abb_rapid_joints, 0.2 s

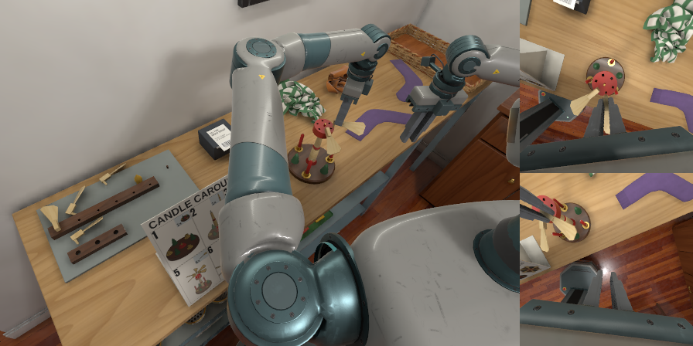R joints 98 57 -93 123 -84 91 69, 497 -289 296, -1 0 -100, -4 -100 0, 19. L joints 94 -3 -95 72 -84 86 132, 625 -129 257, 0 0 -100, 85 -53 0, 11. Torso joints 815. Base. Camera -1 299 885, 57 -17 -80, -18 -98 9
T_ROB_R: MoveAbsJ [98.4,57.1,-92.5,123.3,-83.6,91.4,68.6], vmax, fine, tool0;
T_ROB_R: g_MoveTo 18.7;
T_ROB_L: MoveAbsJ [94.2,-2.6,-95.3,71.7,-84.4,86.0,131.8], vmax, fine, tool0;
T_ROB_L: g_MoveTo 10.7;
Set_torso [814.7];
Set_base [0.0,0.0,0.0];

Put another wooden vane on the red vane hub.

T_ROB_L: MoveAbsJ [94.2,-2.7,-95.3,71.6,-84.4,86.0,131.7], vmax, fine, tool0;
T_ROB_L: g_MoveTo 0.0;
